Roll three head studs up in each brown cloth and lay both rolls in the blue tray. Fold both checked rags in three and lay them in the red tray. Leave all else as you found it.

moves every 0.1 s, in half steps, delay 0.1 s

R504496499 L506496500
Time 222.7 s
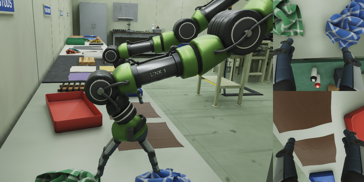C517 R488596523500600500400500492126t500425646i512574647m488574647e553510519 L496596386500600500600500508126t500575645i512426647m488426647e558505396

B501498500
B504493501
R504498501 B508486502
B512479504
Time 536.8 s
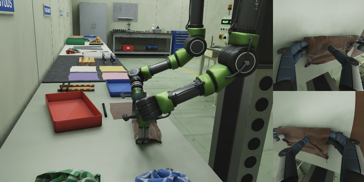C517 R503618521504591460491540591050t500466646i512533647m488533647e574530560 L507618479496592540491460591050t500534645i512467647m488467647e585531451

hold
hold
L502498501
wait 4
R503500497 L501500504
R504500493 L502500507
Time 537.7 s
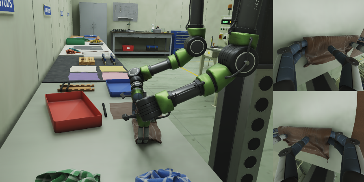C517 R503618520504591460491541591050t500466646i512533647m488533647e574531560 L507618479496591540491460591050t500534645i512467647m488467647e585531451

R503500491 L501500511
R504500489 L501500511
R502500488 L500500513
R504500489 L500500513
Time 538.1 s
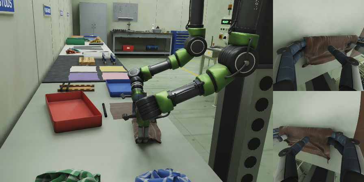C517 R503618519504591460491540591050t500466646i512533647m488533647e574530560 L507618480496592540491460591051t500534645i512467646m488467647e585531451

R503500491 L500500513
R503500491 L500500513i500502500m500502500
Ri500498500
R502500494498500499500i500497500m500496500 Li500505500m500505500
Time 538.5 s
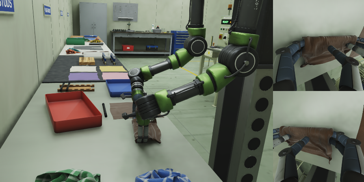C517 R503618518504592460491540591053t500466646i512536647m488536647e574530560 L507617482496592539490460591054t500534645i512463647m488463647e585531451

R502502494i500495500 L502502507m500507500
Rm500494500 Li500507500m500508500
R503502492i500494500 L501502509i500508500m500509500
Ri500493500m500493500 Li500509500m500510500
Ri500492500m500492500 Li500510500m500511500
Rm500491500 Li500511499m500512499
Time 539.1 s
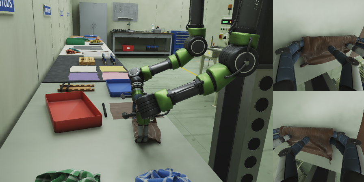C517 R503618517504592460491540591054t500466646i512537647m488537647e574530560 L507617482496592539490461592055t500534645i512462647m488462647e585531452

Ri500490499m500490499 L501504509i500512499m500513499
R503502492i500489499m500489499 Li500513499m500514499
Rm500488499 Li500513499m500515499
Ri500488499m500487499 Li500514498
Ri500487499m500486499 Li500515498m500516498
Ri500486499 Lm500517498
Ri500486499m500485499 Li500516498m500517498
Ri500485498m500484499 Li500517498m500518498
Ri500484498m500483498 Lm500519498
Li500518498
R503500492i500483498m500482498 L503498511m500519497
R503496492i500483497m500481497 L503496511m500520497
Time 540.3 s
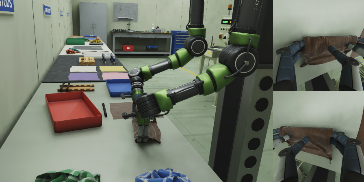C517 R503618517504592461491539592053t500466646i512536647m488537647e574530560 L507618482496592538490461592053t500534645i512464647m488464647e585531452

R503492492i500482497 L503492511i500518497
R504490493m500480497 L501490511i500519497m500521497
R504488493i500481497 L501488511m500521496
R505488491i500481496m500479496 L501488511i500520496
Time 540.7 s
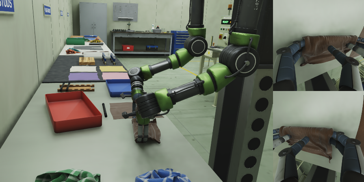C517 R503617518504592461491539592053t500466646i512536647m488537647e575530560 L507617482496592539490461592052t500534645i512465647m488465647e586531452

R503488491i500481496 L503488509m500522496
R503488491m500478496 L503488509
R503490492m500477496 L501490509m500522495
Lm500523495
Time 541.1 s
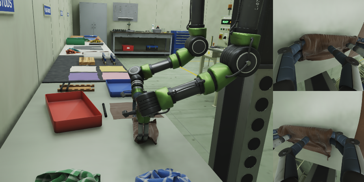C517 R503615518504592461491539591051t500466646i512532646m488536647e576530560 L507615482496592539490461592051t500534645i512468647m488465647e587531452

R503496491m500476495
Li500516496
R503498491 Lm500523494
Ri500486498m500476495 Li500515496m500524494
Ri500487498m500475495
Rm500475494
Rm500474494 Lm500524494
Ri500488498 Li500514497
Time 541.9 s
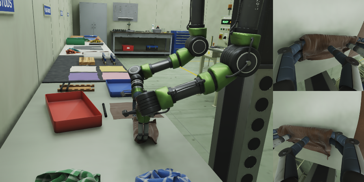C517 R503615518504592461491539591050t500466646i512531646m488535647e576530560 L507615481496592539490461592050t500534645i512468646m488466647e587531452

Rm500474494
R503498491
Ri500489498m500473493 Li500513497
Lm500525494
hold
Ri500490498 Li500512497
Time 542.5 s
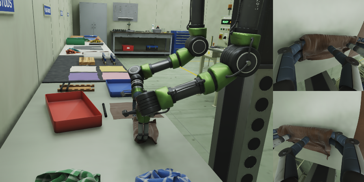C517 R503615518504592461491539591050t500466646i512531646m488534646e576530560 L507615481496592539490461592050t500534645i512469646m488466647e587531452

Rm500473493
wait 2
Ri500491499 Li500511497m500526493
Rm500473494 Li500510498
hold
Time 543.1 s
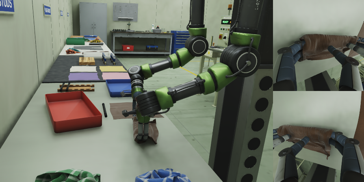C517 R503615518504592461491539591050t500466646i512532647m488534646e576530560 L507615481496592539491461592050t500534645i512469646m488466646e587531452

Ri500491498 Lm500527493
Li500509498
Ri500492498m500472494
Lm500528493
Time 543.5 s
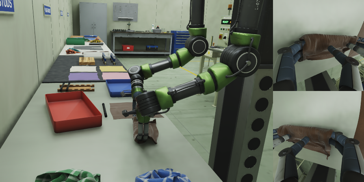C517 R503615518504592461491539591050t500466646i512532646m488534646e576530560 L507615481496592539491461592050t500534645i512469646m488465646e587531452

Li500509498
Li500508499
Ri500493499
Rm500471493 Lm500529493
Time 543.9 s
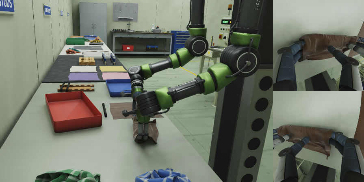C517 R503615518504592461491539591050t500466646i512532646m488534646e576530560 L507615482496592539491461592050t500534645i512468646m488465646e587531452

hold
Ri500502501m500470493 Li500497500
Ri500506501 Li500493501m500530492
Ri500506501 Li500493501
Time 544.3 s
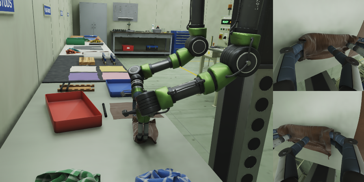C517 R503615518504592461490540591048t500466646i512528646m488535647e576530560 L507615482496592539491461592048t500534645i512473646m488465647e587531452

Rm500469492 Li500495501m500531492
Ri500502500
hold
Rm500468492 Lt500486500i500510500m500531491
Lt500487500i500513498
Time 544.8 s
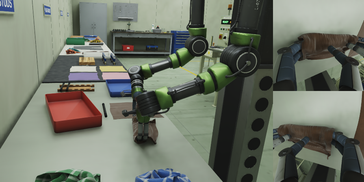C517 R503615518504592461490540591051t500466646i512533647m488535647e576530560 L507615482496592539491461592051t500534645i512467647m488465647e587531452

Lt500485499i500515496
Rm500467491 Lt500485498i500515496
Lt500485497i500514495
Lt500485497i500513496
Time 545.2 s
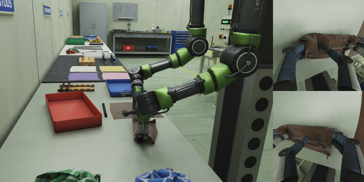C517 R503615518504592461490540591051t500466646i512533647m488535647e576530560 L507615482496592539491461592026t500517645i512483644m488465646e587531452

Lt500486496i500512496
Rm500466491 Li500511496
Li500511496
Rm500466490
